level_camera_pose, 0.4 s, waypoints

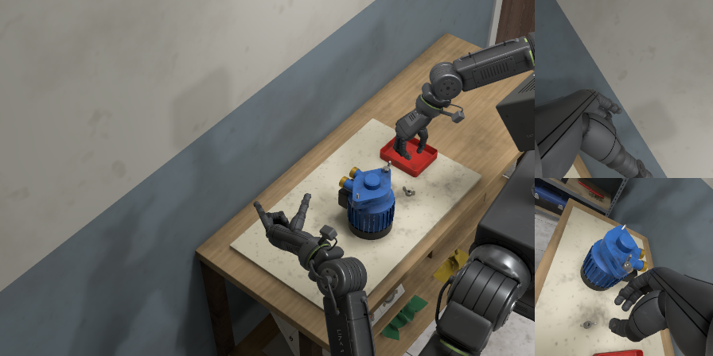R 266 1456 1430, 13 99 0, -95 12 -30, 18, tips 13 24 104, 20 54 105, 5 55 105, -8 34 53, -18 33 48. L -43 1199 1059, -3 -8 100, 99 -16 2, 60, tips 13 11 103, 13 -87 104, 5 -37 62, -9 -34 56, -18 -33 50. Base. Camera 1623, -4 73 68, 100 6 0
R567864608513599500405512470018t500500500i500500500m500500500r500500500l500500500 L489800515497492600599484502060t500500500i500500500m500500500r500500500l500500500 B500500500

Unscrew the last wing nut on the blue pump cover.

R555851600522597493405523521018i500499500r500500502l501500501 L489800515497492600599485502060i500498500
